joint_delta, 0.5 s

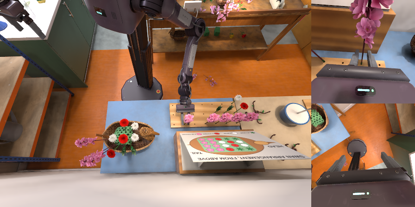R joints -18 146 48 112 -79 54 151, 403 -190 536, 0 -1 -100, 0 -100 1, 110. L joints -41 39 8 89 16 -5 51, 377 565 61, 80 38 -47, 41 -91 -3, 24. Torso joints 921. Base. Camera 659 493 960, -34 -16 -92, -39 92 -2

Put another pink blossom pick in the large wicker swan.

R500501500499500500500500 L501501500500497498501476 B500500500
